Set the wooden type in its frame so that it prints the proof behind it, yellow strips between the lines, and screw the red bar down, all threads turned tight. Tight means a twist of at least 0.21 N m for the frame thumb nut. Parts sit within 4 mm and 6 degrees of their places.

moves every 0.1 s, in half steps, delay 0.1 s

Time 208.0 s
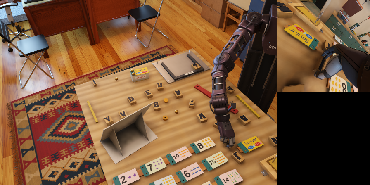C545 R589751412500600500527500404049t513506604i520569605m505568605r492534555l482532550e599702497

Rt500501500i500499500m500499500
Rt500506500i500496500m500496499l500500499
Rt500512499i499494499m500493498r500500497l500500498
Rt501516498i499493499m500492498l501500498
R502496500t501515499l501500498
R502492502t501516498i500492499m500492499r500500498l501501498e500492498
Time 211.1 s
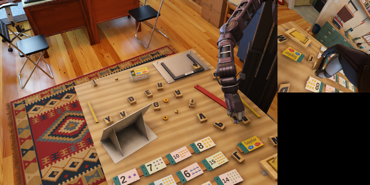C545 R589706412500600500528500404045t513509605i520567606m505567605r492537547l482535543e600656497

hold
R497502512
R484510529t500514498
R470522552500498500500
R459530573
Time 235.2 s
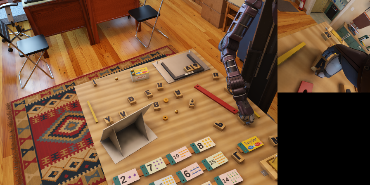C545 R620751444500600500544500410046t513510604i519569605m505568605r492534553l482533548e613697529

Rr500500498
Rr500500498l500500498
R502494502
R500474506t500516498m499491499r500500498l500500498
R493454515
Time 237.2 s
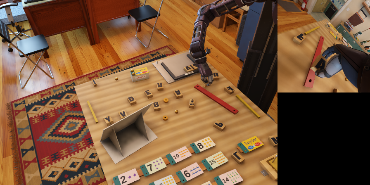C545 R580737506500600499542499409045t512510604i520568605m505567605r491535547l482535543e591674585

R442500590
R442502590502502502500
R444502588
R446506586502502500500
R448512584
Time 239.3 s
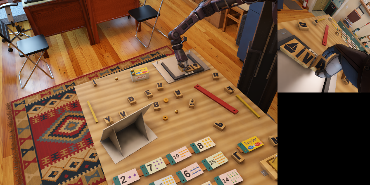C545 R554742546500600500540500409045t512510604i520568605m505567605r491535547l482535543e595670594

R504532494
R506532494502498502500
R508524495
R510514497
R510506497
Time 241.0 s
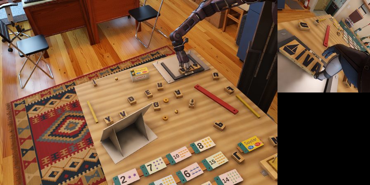C545 R556743544499600501542502409058t512502604i520573605m505572605r491535548l482535543e596671594

R567478421500508498500t500499500m500504500l500499502e501490510
R572490415498508498500r500500502l500500501
R572496413498508500500t500501500r500500502l500500501
R570498415498508500500
R570498415498506500500r500500502l500500501
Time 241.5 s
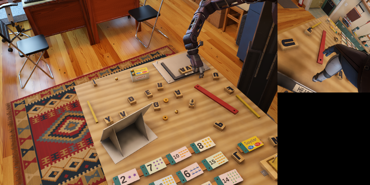C545 R575737522499600501535501406074t513496604i520583605m505582605r492534553l481533547e596669596

R570498415500506500500r500500502l501500501
R572500415500508498500l501500501
R572500415498508498500
R572498415498508500500l500500501
R572498415498508500500e532570440
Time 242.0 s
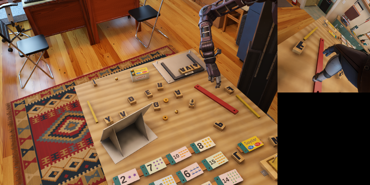C545 R594737500500600501529501404074t513496604i520583605m505582605r492534556l482533549e594677586

R572498415500508500500e539570433
R570498417500508500500e541562427
R570500417498508500500e543556425
R568500419498508500500e545548425
R554498436e538534437
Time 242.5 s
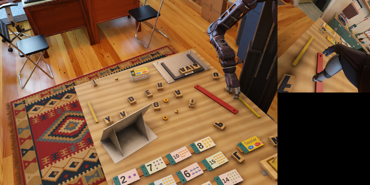C545 R613737476500600500521500402074t513496604i520583605m505582605r492534556l482533549e605695567

R539498455500504500500
R523500478
R508500495
hold
hold
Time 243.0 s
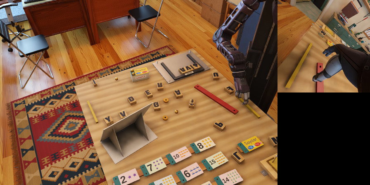C545 R620737468500600500519500402074t513496604i520583605m505582605r492534556l482533549e611700557

hold
hold
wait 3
R502502500 B502502500
B508508500
B517518500
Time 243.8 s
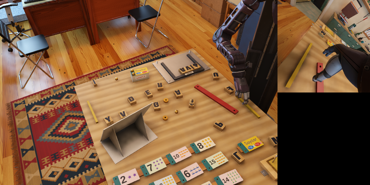C545 R620737468500600500519500402074t513496604i520583605m505582605r492534556l482533549e611700556

B526527501
B534534501
B538539501
B542544501
B543545501
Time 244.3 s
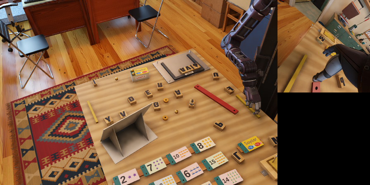C545 R629737448500600500519500402074t513496604i520583605m505582605r492534556l482533549e620700536

B543544501
B540541502
B536537502
B529530501
B522523500
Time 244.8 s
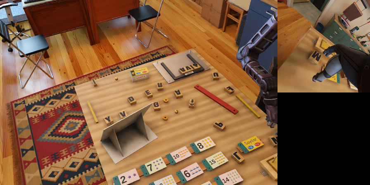C545 R643737418500600501520501402074t513496604i520583605m505582605r492534556l482533549e633700507

B514514500
hold
hold
hold
hold
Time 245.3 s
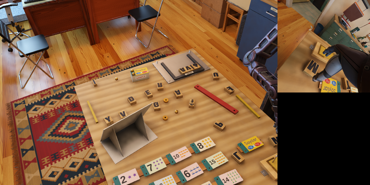C545 R647737410500600500520500402074t513496604i520583605m505582605r492534556l482533549e637700498

hold
R504504496t500502500i500498500m500499500
R502518500t500504500
R500534504t500509501i500496501m500496500r500500499
R502546504t500503500i500499500m500499500r500500499
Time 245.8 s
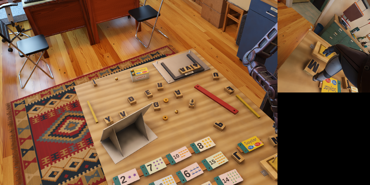C545 R646739410500600500520500402071t513498604i520581605m505582605r492534556l482533549e637700498

R502550502500502500500t500507500i500495500m500496500
R504544502t500499500i500497500r500500501
R504532502t500505500i500499500m500496500r500500501
R504518500t500497500m500499500
Rt500498500
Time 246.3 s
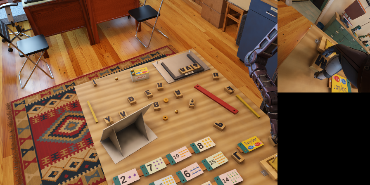C545 R647750411500600500519500402061t513503605i520577606m505577605r492534556l482533549e640702499

hold
hold
R502498498t500505500i500495500m500494500
R502498498500502500500t500501500i500499500m500499500
Rt500506500i500498500m500497500r500500499
Rt500503500i500496500m500495500r500500499
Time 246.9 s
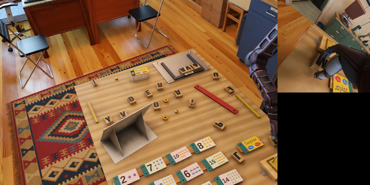C545 R647751410500600500518500402057t513504605i520575606m505574605r492534556l482533549e641702499

Ri500496500m500495500r500500499
Rt500503500i500496500m500495500r500500501
Rt500503500i500496500m500496500r500500501
Rt500503500i500496500
Rt500499500i500499500m500499500
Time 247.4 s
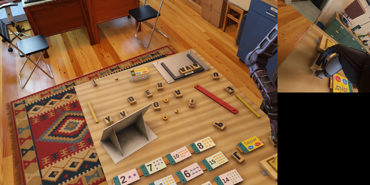C545 R647751410500600500518500402049t513508605i520571606m505569605r492534556l482533549e641702499

Rt500505500i500499500m500498500r500500499
R502496500t500512499i500496500m500495499r500500497l501500498
R498476504500502500500t501516498i500494499m500493498
R491454513500504500500
R472444536500510500500t501515498i499491499m500490498r500500498l500500498
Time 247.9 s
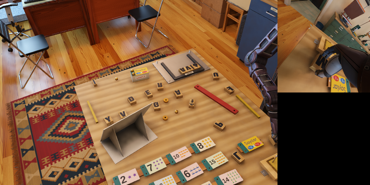C545 R646748411500600500517500401045t513510605i520568605m505568605r492534553l482533548e640702499

R452444562500516500500t500515498r500500498
R438460583500520500500r500500498l500500498
R432480591500522500500i500492499r500500498l500500498e482462591
R428492593500524500500e493458593
R428498591500524500500r500500498l500501498e496454586
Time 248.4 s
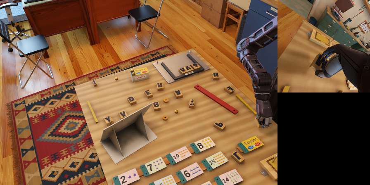C545 R631737431500600500500500400045t513510605i520567605m505567605r492533551l482534545e634694518

R430502591502524500500
R430502589502524500500
R428500589500526502500t501516498i499493500r500501498l500501499
R430500589500530502500
R430500591502534502500
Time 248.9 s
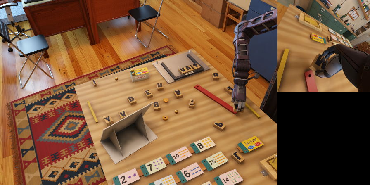C545 R611737456500600499476499403045t513510605i520568605m505567605r492534548l482535543e634681539

R428500591502540500500
R428502591502548500500
R430502589502552502500i499493499r500501500
R432500589500560502500
R436500583500564500500
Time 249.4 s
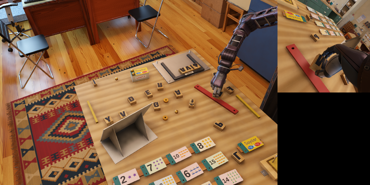C545 R591737481500600500438500421045t513510605i520567606m505567605r492535548l482535543e643676550

R439502577502566500500
R445502570502566500500r499501499
R448502564502568500500
R450502560502566502500
R452502560502568502500
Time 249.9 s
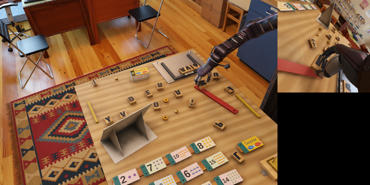C545 R575737502501600500404500472045t513510605i520567605m505567605r491536547l482535543e653684547

R452502562500568500500
R452502560500566500500
R450500560502566500500
R450500560502568500500
R450500560502568500500
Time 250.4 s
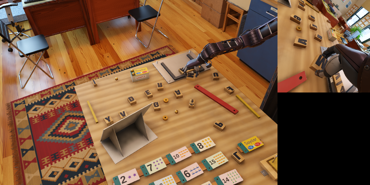C545 R561737520500600499406501533045t513510605i520567605m505567605r491536547l482535543e649692536

R450500558502566500500
R450502558502568500500
R452506556502566500500
R454508553502562500500
R465516541502546500500
